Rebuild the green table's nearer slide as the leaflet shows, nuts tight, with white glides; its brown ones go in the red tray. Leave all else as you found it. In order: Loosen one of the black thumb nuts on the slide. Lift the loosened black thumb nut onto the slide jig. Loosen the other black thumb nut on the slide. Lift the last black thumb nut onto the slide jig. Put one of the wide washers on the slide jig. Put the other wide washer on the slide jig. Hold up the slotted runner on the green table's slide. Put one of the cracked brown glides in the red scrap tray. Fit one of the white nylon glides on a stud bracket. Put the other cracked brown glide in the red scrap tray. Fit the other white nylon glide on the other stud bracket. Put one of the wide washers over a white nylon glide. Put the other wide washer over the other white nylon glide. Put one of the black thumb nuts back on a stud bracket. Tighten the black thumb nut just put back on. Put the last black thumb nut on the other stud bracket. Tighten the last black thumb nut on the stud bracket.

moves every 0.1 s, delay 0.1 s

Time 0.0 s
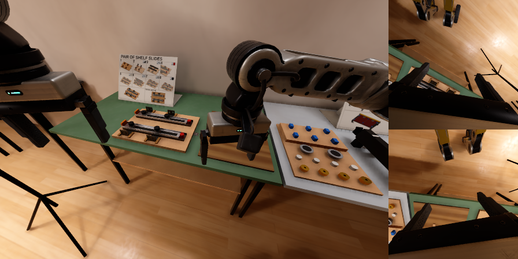C540 R522567302500600500401500490110e593523301 L439547299500600500401500490110e382509259 E494540

hold
B500500504
B500500515
B500500529
R499500500 B500500543
L499500499 B500500555
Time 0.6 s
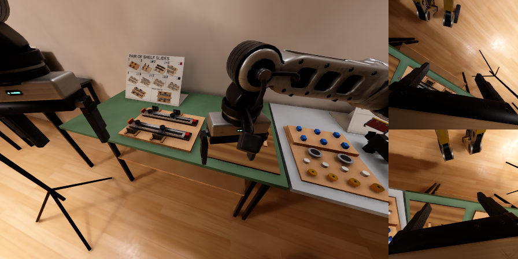C540 R521564306500600500401500488110e594520305 L438544301500600500401500488110e382507261 E494540

R499500500 B500500565
B500500571
L499500500 B500500574
B500500574
B500500571
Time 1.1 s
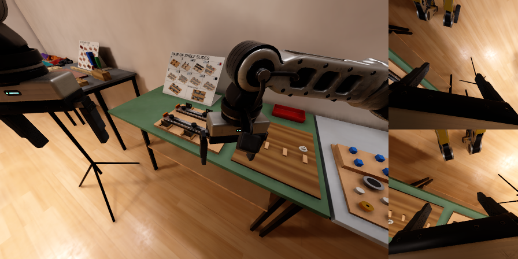C539 R514569304500600500401500485110e585525306 L431549296500600500401500485110e376512253 E494540

B500500565
B500500556
L501500500 B500500545
B500500532
B500500518
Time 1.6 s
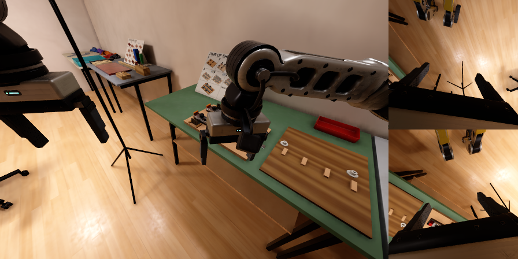C540 R519565303500600500401500489110e591521301 L436546299500600500401500489110e379508260 E494540

R501500500 L501500501 B503500504
B511500492
B522500484
B534499477
B545499471
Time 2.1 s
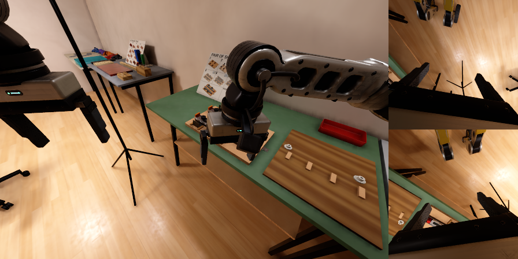C539 R523567304500600500400500491110e595524302 L440548301500600500400500491110e383510262 E494539

R501501501 L501500501 B554498466
B560498462
B564498458
B566498457
L500500501 B566497457
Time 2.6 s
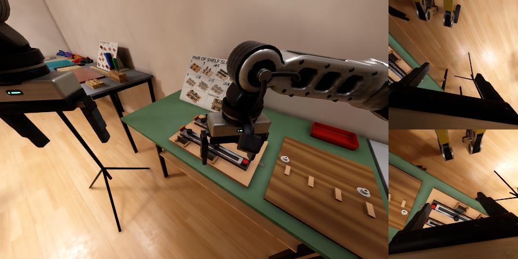C540 R522570304500600500400500492110e593526301 L439551302500600500400500492110e380513264 E494540

B563497459
B558498462
B551498466
B542499472
B532499479
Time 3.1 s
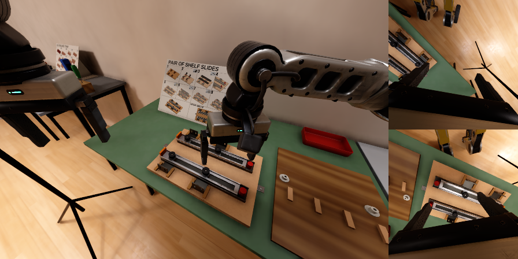C539 R524567299500600500400500491110e595523296 L442548297500600500400500491110e384510254 E494540

L500500498 B521500486
B509500494
hold
hold
B501500499 E493505
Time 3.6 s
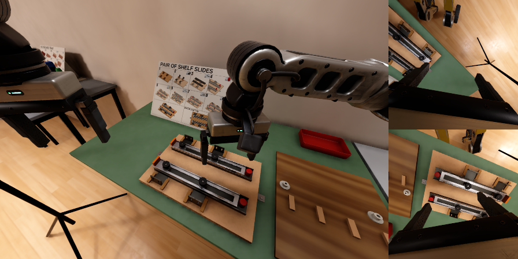C539 R521567301500600500401500490110e593523300 L439548297500600500401500490110e381510258 E494540

E472522
E446543
E428557
E433553
E456535
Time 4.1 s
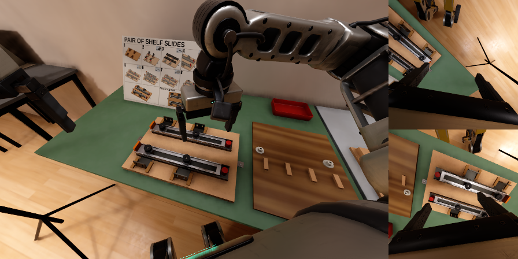C548 R507565308500600500404500472110e577521320 L426545290500600500404500472110e377507240 E482549

hold
hold
hold
hold
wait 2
R498503499500522500460 L493506502500500500460
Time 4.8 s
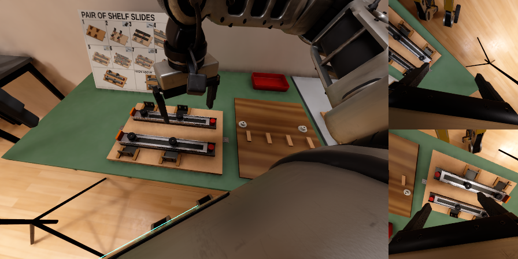C554 R499563309500600500409500458110e566519331 L421543278500600500409500458110e380506222 E475554

R496505499500544500460 L485514503500500500460
R494508499500552500460 L476522504500500500460
R493510498500553500467 L470526506500500500472
R492512497500554500500e493497501 L466530507
R491513497500554500500e491497501 L464533508
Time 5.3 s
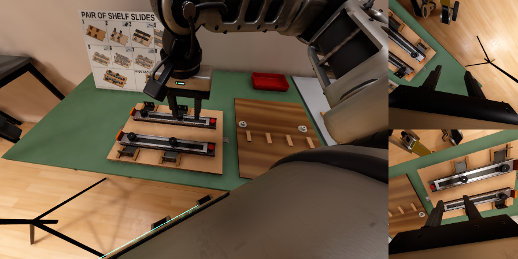C554 R496566308500600500404500526038e564519331 L412551280500600500409500458052e378511219 E475554

R491513497500553500500e490498501 L463533508
R492513497500553501500 L464533507
R492513497501553501500 L465535507
R491513496500553500500 L467535507
R491513497500553500500 L473531506
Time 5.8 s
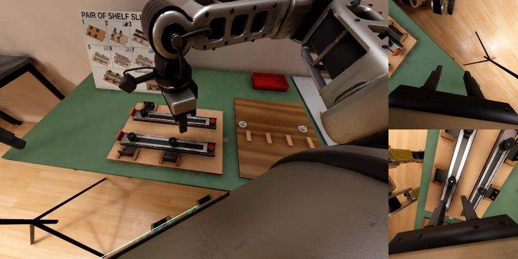C554 R492573306500600500469500595038e559518332 L393569284500600500409500458052e376519215 E475554

R491513497500554500500 L481526504
R492513498500554500500e491501501 L490518502
R492514498500553501500 L495511501
R493514497500553501500 L498505501
R493514497500553500500
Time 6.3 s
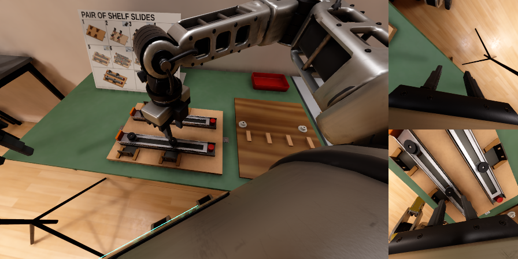C554 R487580305500600500562500579038e554520332 L384582286500600500409500458052e376523215 E475554

R495512498500554500500
R497509499500554500500
R499506499500553500500e498499500
R499504500500549500500 Le500497499
R499502500500532500500
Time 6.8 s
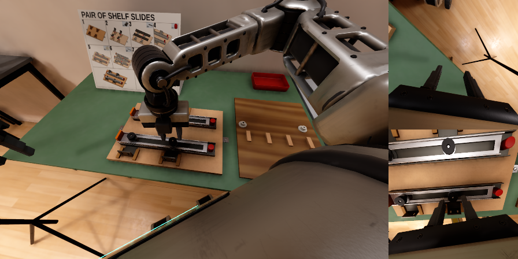C554 R485586304500600500600500492038e550522333 L384582286500600500409500458052e376523215 E475554

hold
hold
hold
hold
hold
R501506500500501500500
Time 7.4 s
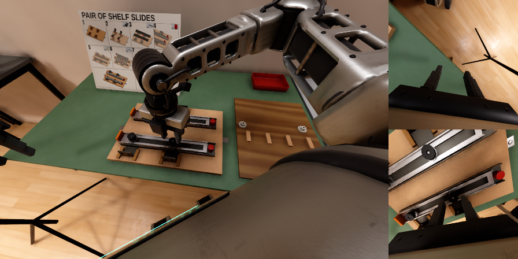C554 R485587304500600500594500465038e550522333 L384582286500600500409500458052e376523215 E475554

R501512501500502500500
R501515500500502500500
R500512500500502501500
R500507500
hold
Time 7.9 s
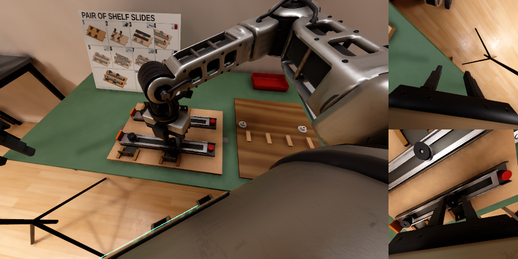C554 R485593304500600500593500462038e550525333 L384582286500600500409500458052e376523215 E475554

hold
R500500500500500500477
hold
hold
hold
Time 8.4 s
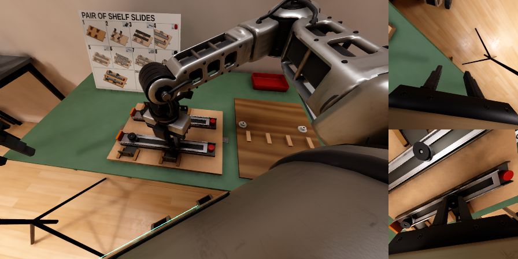C554 R485593304499600500592501462024e550525333 L384582286500600500409500458052e376523215 E475554

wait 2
R500500500500478499500
R500500500500455499500
R500500500500445500500
R500500500501444500500
R500500500501444500500
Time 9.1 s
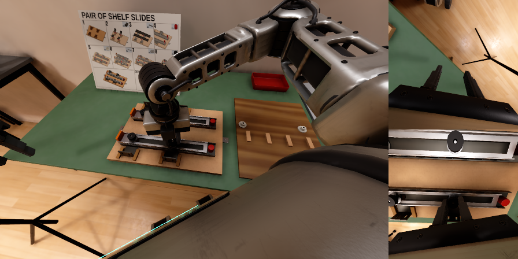C554 R485593304500600500597500523024e550526333 L384582286500600500409500458052e376523215 E475554

R500500500500444500500
R500500500500445499500e498495500
R500500500501445500500
R500500500501445500500
R500500500500444500500
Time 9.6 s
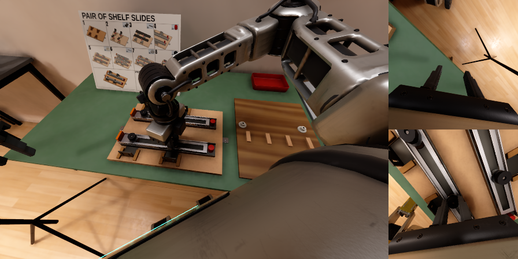C554 R485593304500600500531500595024e550525333 L384583286500600500409500458052e376523215 E475554

R500500500500444500500
R500500500501445500500
R500500500501445500500
R500500500500444500500e500496500
R500500500500444500500
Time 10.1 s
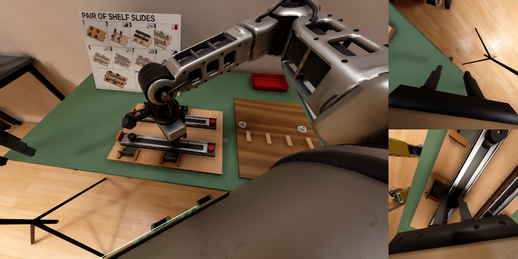C554 R485593304500600500435500576024e550525333 L384583286500600500409500458052e376523215 E475554

R500500500500445500500
R500500500500445500500
R500500500500445500500
R500500500500444500500
R500500500500444500500e498496499
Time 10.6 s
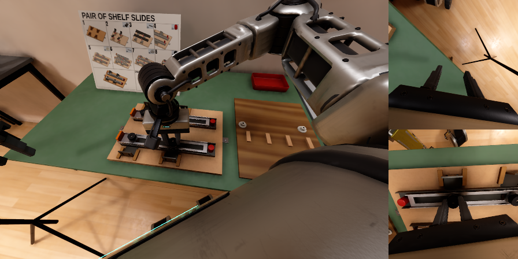C554 R485593304500600500401500485024e550524333 L384583286500600500409500458052e376523215 E475554

R500500500500445500500
R500500500500445500500
R500500500500444500500
R500500500500444500500
R500500500500445500500e500496500
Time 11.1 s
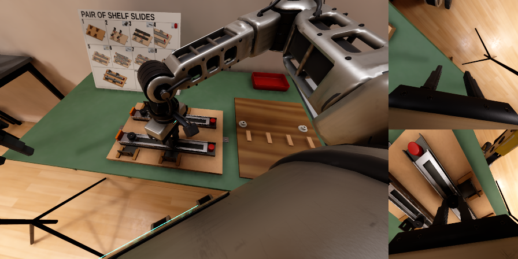C554 R485592304500600500462500408024e549522333 L384582286500600500409500458052e376523215 E475554

R500500500500449500510
R500500500500467500508
R500500500500487500500
hold
R500500500500504500500
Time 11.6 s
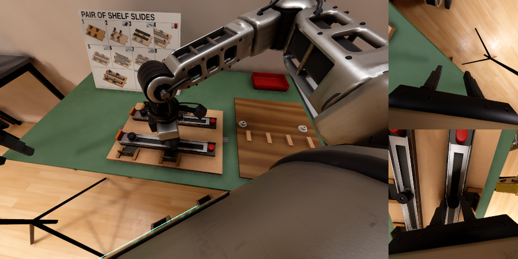C554 R485592304500600500521500402032e549522333 L384582286500600500409500458052e376523215 E475554

R500500500500524500500
R500500500500545500500
R500500500500555500500
R500500500500556500500
R500500500500557500500e500499500
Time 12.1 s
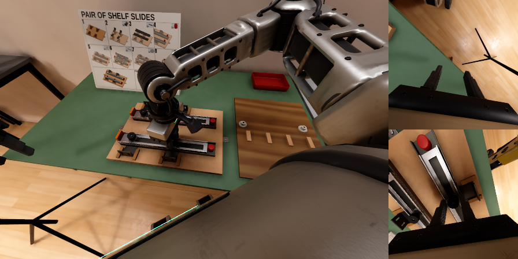C554 R485592304500600500457500409032e549522333 L384582286500600500409500458052e376523215 E475554

R500500500500557500500
R500500500500557500500
R500500500500557500500
R500500500500557500500
R500500500500556500500e500499500
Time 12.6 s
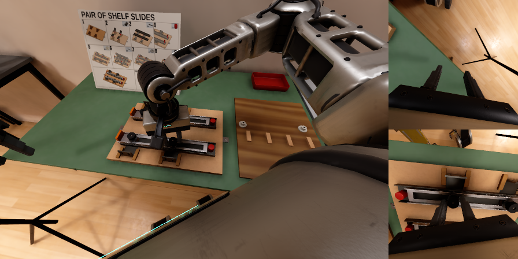C554 R485592304500600500400500492032e550523333 L384582286500600500409500458052e376523215 E475554

R500500500500556500500
R500500500500557500500
R500500500500557500500
R500500500500557500500e500499500
R500500500500557500500
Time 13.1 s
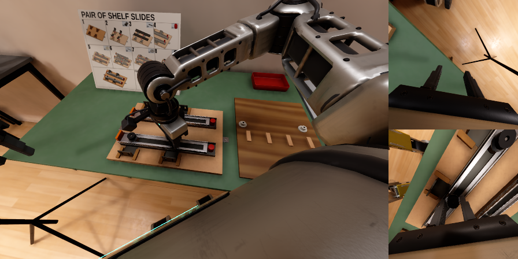C554 R485592304500600500443500582032e550524333 L384582286500600500409500458052e376523215 E475554

R500500500500557500500
R500500500500557500500
R500500500500556500500
R500500500500556500500
R500500500500557500500e500499500
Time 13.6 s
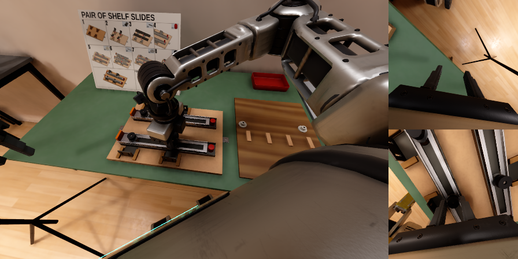C554 R485592304500600500542500591032e550524333 L384582286500600500409500458052e376523215 E475554

R500500500501557500500
R500500500501557500500
R500500499500557500500
R500500500500557500500e500500500
R500500500500556500500
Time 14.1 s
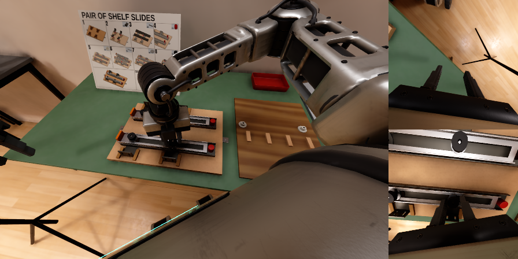C554 R485593304500600500600500509032e550525333 L384582286500600500409500458052e376523215 E475554

R500500500500553500500
R500500500500534500500
hold
hold
R500500500500500500483
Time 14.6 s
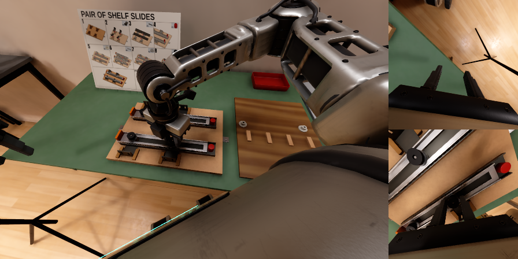C554 R485592304500600500587500450032e550525333 L384581286500600500409500458052e376523215 E475554

hold
hold
hold
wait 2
R500500500500477500500
R500500500500453500500
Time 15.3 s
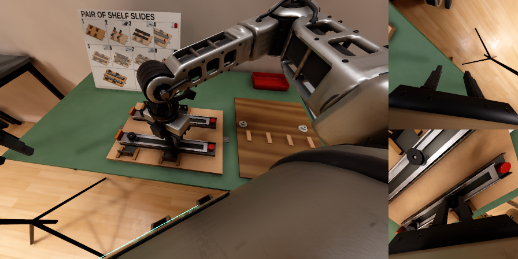C554 R485592304500600500588500453024e550525333 L384581286500600500409500458052e376523215 E475554

R500500500500444500500e500496500
R500500500500443500500
R500500500500443500500
R500500500500443500500
R500500500500443500500
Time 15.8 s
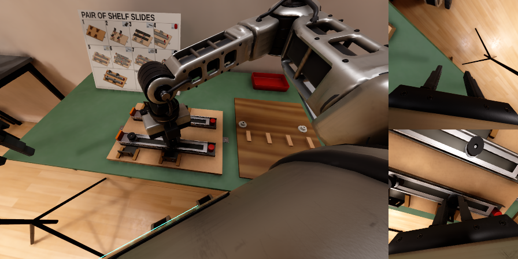C554 R485592304500600500586500551024e550525333 L384582286500600500409500458052e376523215 E475554

R500500500500443500500e500496500
R500500500500443500500
R500500500500443500500
R500500500500444500500
R500500500500444500500
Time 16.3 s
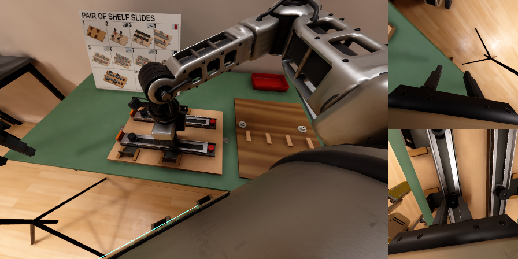C554 R485593304500600500499500600024e550524333 L384583286500600500409500458052e376523215 E475554

R500500500501443500500
R500500500501443500500e497496499
R500500500500443500500
R500500500500443500500
R500500500501443500500
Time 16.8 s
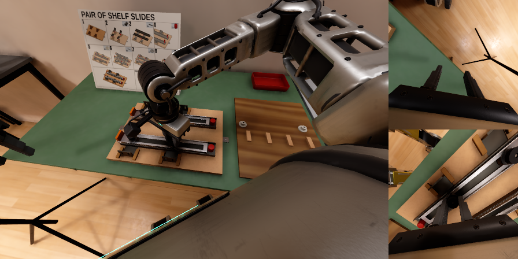C554 R485592304500600500413500549024e550523333 L384582286500600500409500458052e376523215 E475554

R500500500501443500500
R500500500500443500500e500497500
R500500500500443500500
R500500500500443500500
R500500500500443500500
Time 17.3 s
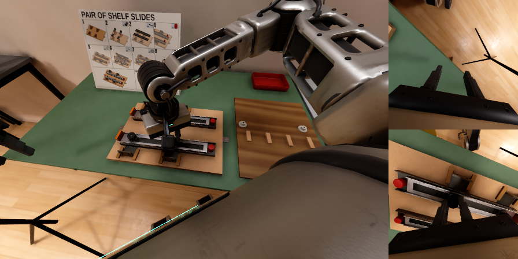C554 R485592304500600500414500449024e550522333 L384582286500600500409500458052e376523215 E475554

R500500500500443500500
R500500500500443500500e500496500
R500500500500443500500
R500500500500447500510
R500500500500467500507
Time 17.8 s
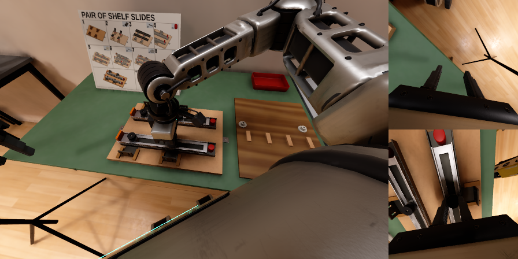C554 R485592304500600500501500400026e549522333 L384582286500600500409500458052e376523215 E475554

R500500500500488500500
hold
R500500500500504500500
R500500500500523500500
R500500500500544500500
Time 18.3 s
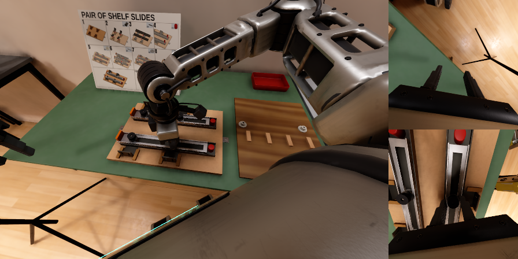C554 R485592304500600500514500401031e549522333 L384582286500600500409500458052e376523215 E475554

R500500500500555500500e500499500
R500500500500557500500
R500500500500557500500
R500500500500557500500
R500500500500557500500
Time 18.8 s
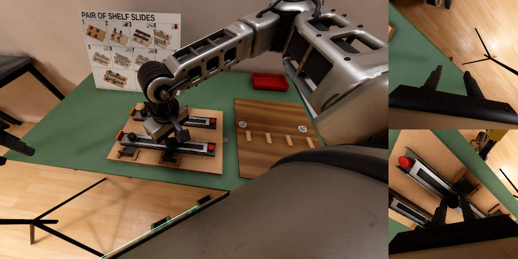C554 R485592304500600500424500435031e549523333 L384582286500600500409500458052e376523215 E475554

R500500500500557500500e500498500
R500500500500556500500
R500500500500556500500
R500500500500557500500
R500500500500557500500
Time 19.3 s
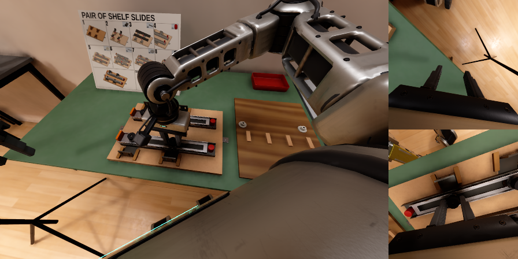C554 R485593304500600500405500532031e549523333 L384582286500600500409500458052e376523215 E475554

R500500500500557500500e500499500
R500500500500557500500
R500500500500557500500
R500500500500557500500
R500500500500556500500
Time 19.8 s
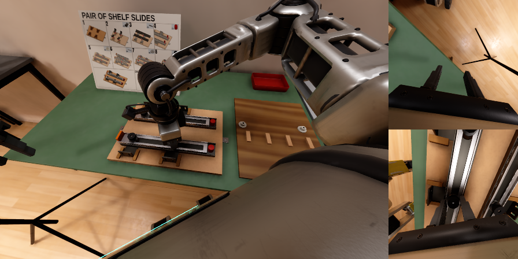C554 R485593304500600500481500598031e550524333 L384583286500600500409500458052e376523215 E475554

R500500500500556500500e501498500
R500500500500557500500
R500499500500557500500
R500499500501557500500
R500500500500557500500
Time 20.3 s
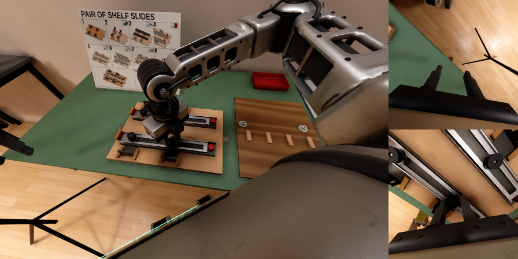C555 R483592303500600500575500566031e548524331 L382582284500600500409500458052e374523213 E475554

R500501499500557500500
R500501500500557500500e499500500
R500500500500556500500
R500500500500553500500
R500500500500534500500
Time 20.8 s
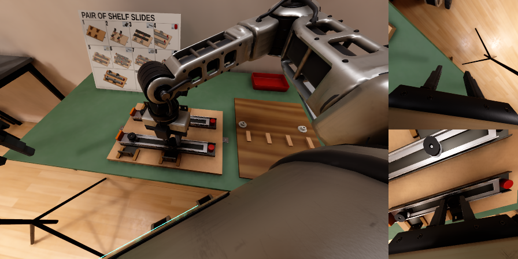C554 R485592304500600500595500468031e550525333 L384582286500600500409500458052e376523215 E475554

hold
hold
R500500500500500500483
hold
hold
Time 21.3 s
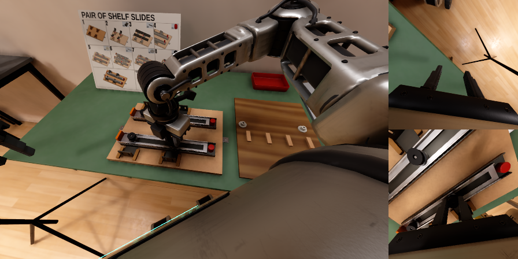C554 R485592304500600500586500450024e550525333 L384582286500600500409500458052e376523215 E475554

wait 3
R500500500500477500500
R500500500500453500500
R500500500500444500500e500495500
R500500500500443500500
R500500500500443500500
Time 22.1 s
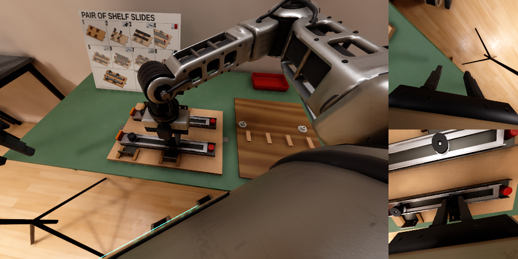C554 R485592304500600500600500501024e550525333 L384582286500600500409500458052e376523215 E475554

R500500500500443500500
R500500500500443500500
R500500500500443500500
R500500500500443500500e500496500
R500500500500443500500
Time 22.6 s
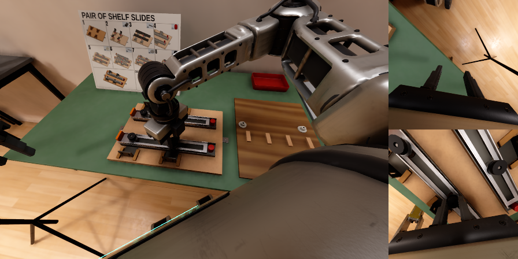C554 R485592304500600500549500587024e550525333 L384582286500600500409500458052e376523215 E475554

R500500500501444500500
R500500500501444500500
R500500500500443500500
R500500500500443500500
R500500500501443500500e497496499
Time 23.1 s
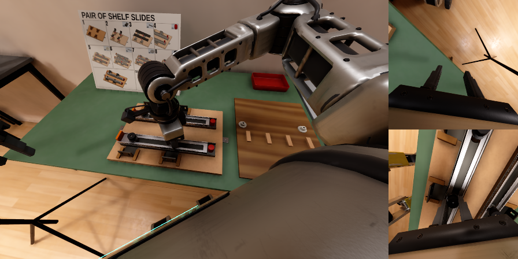C554 R485592304500600500449500586024e550524333 L384582286500600500409500458052e376523215 E475554

R500500500501443500500
R500500500500443500500
R500500500500443500500
R500500499500443500500
R500500499500443500500e500496500
